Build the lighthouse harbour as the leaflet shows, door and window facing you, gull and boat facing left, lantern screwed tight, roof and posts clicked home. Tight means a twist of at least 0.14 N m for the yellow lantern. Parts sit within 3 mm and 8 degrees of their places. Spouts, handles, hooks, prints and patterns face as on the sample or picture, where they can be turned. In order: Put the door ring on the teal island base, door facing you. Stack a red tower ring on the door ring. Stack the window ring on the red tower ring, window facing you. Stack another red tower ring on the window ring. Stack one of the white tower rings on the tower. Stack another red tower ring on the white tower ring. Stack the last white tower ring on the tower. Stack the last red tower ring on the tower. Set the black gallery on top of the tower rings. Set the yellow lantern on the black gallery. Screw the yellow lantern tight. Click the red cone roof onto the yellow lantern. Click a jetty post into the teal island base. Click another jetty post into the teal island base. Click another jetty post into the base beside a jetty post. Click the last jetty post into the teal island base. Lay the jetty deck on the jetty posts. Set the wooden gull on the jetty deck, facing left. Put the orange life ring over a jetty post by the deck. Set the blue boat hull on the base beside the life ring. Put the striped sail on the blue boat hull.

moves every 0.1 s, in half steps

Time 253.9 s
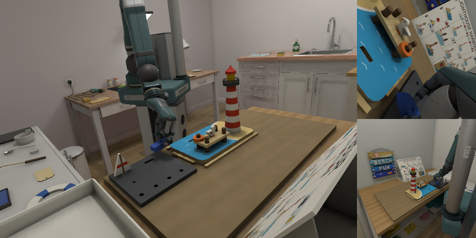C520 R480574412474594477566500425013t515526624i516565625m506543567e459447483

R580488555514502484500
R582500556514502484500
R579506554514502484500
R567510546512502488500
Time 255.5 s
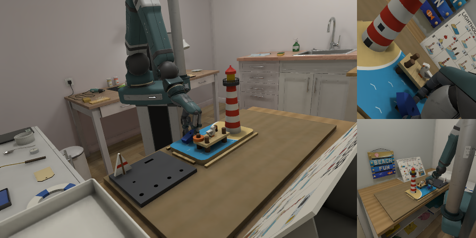C520 R502577426488599489564499424013t515526624i516565625m506543567e467447487

R500508500
R503510503
R505510504
R503510503
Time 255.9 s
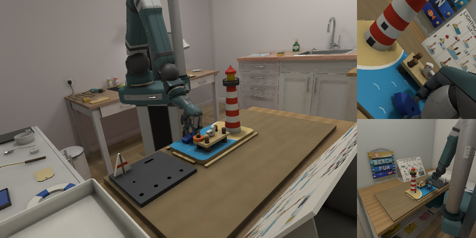C520 R503579427489599489565499424013t515526624i516565625m506543567e468448486

R504510502500498500500
R505508504
hold
R502502501
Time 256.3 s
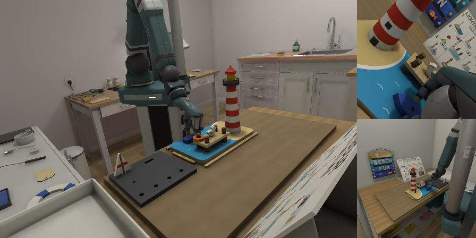C520 R503581427489599489565499424013t515526624i516565625m506543567e469448485

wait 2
Rt501503499i500497499m500501499
Rt500501500i500499500m500500499
Rt500499500i500501500m500499500
Rt500497500i500503500m500499501
Rt500495500i500505500
Rt500495500i500507500m500500502
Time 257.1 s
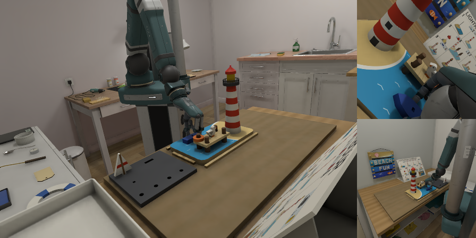C520 R504581427489599489565499424018t515523624i516568625m506543567e470448485

Rt500498500i500505500m500501504
Rm500500505
R496496498m500500505
R487478494497498503500m500500503
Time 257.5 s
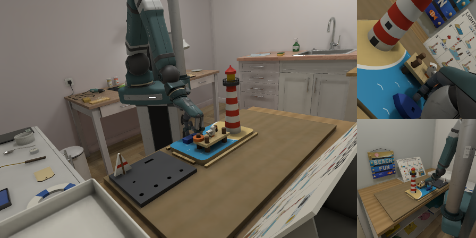C520 R503581427489599489565499424022t515521624i515573625m506543573e469448485

R474458486495496506500t500505500i499495500
R453450474491496511500
R435454459487496514500i500495500
R422466449486498516500t500503500i500494500
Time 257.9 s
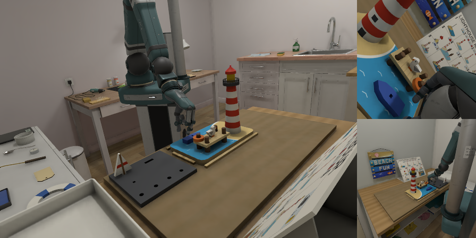C520 R496572423483597484567499426017t515525624i515569626m506543574e463444491

R419478443485498517500t500503500
R418486440485498517500t500503500
R417490437485500517500t500499500
R415490436485502517500t501503500i501495499m500500499
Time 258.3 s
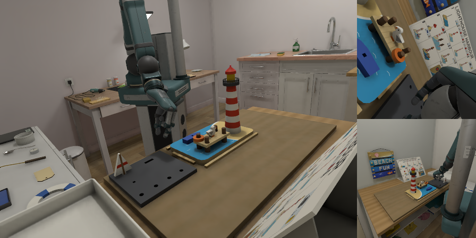C520 R477567408471591472569500427011t515527624i515564626m506543574e457444489

R416490439484502517500t500502500i500499500m500500501
R418492440484502517500t500503499i500497499m500501500
R419492441486502516500t500501500i500502500m500500501
R430494450489502515500i500502500
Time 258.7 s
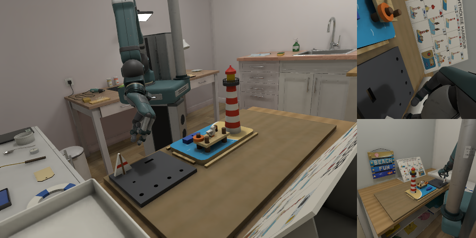C520 R459565395460584463568500426008t515530624i515561625m506544574e452446483

R448494465491502511500
R471496482
hold
R496500498
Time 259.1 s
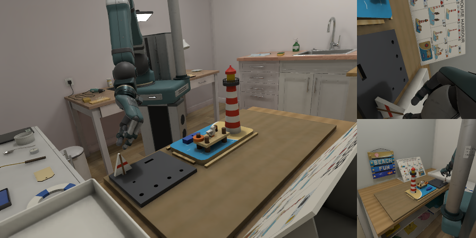C520 R452564390456580460567500426009t515530624i515563625m506543575e450447481

hold
R498502499
R495516496
R492534490500502500500
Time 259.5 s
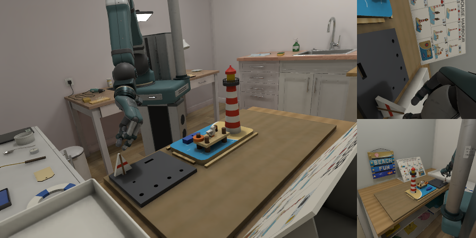C520 R452564390456580460567500426009t515530624i515563625m506543575e450448479

R489542486500502500500
R490540489
R495534496
R498528499
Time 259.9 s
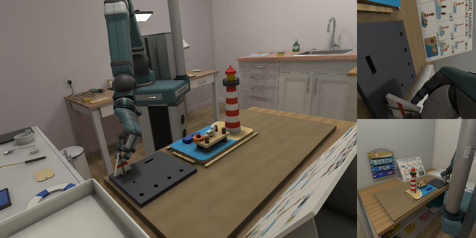C520 R450574387455580461566500425009t515530624i515563625m506543575e450453472

R498516499
hold
R500500500
R500500500500500500500t500504500i500496500
R500500500
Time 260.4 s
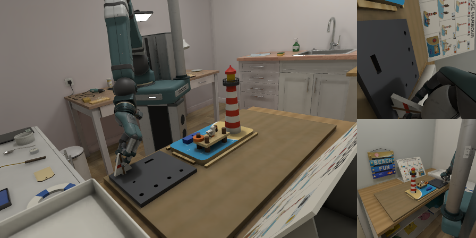C520 R450576387455580461566500425007t515531624i515563625m506543574e450454470

Rt500504500i500496500
Rt500504500i501496500
Ri501496500
Rt500504500i501496500
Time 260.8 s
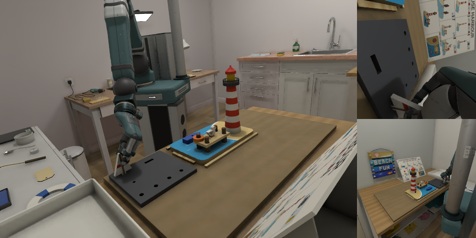C520 R450576387455580461566500425000t515535624i516558625m506543574e450454470

Rt499500500i500499500
Rt500504499i500496499m500500498
R500498500i500495498m500500497
R502486501t501506498i501494498m500500497
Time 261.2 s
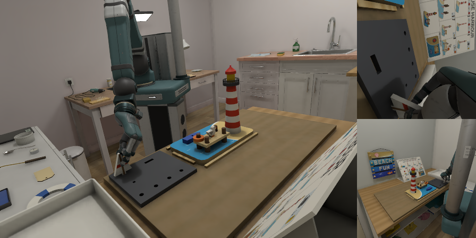C520 R450576387455580461566500425000t515536624i516557625m506543573e450454470

R506474505501500498500m500500497
R522472519504500495500m500500497
R542474533509500491500m500500497
R562470546511500485500m500500497
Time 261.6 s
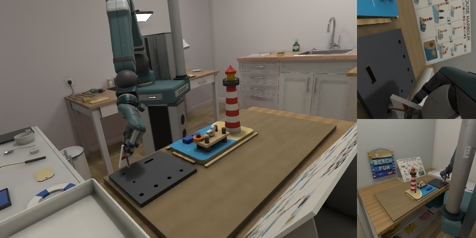C520 R455570391458583463566500425000t515536624i516556625m507544569e451450477

R577468558515502483500
R583468563517502482500
R585470564518502480500
R587478564518504480500
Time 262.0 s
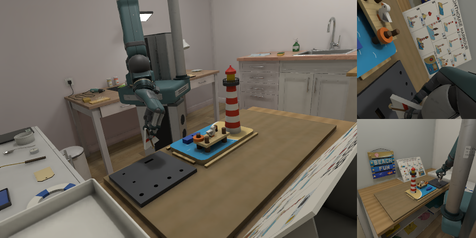C520 R472564404469591473565500424000t515536624i516556625m507544567e455443489

R589488565518506480500
R591504566519506478500
R588514563516508479500
R575522552515506483500
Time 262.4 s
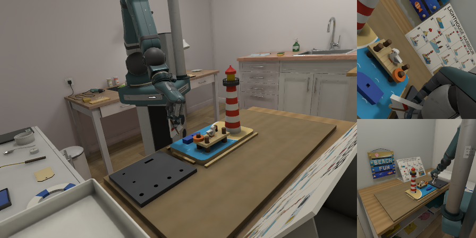C520 R490564418483598487561500421000t515536624i516556625m507544567e459441495

R559522540510504487500
R533514524506504492500
hold
hold
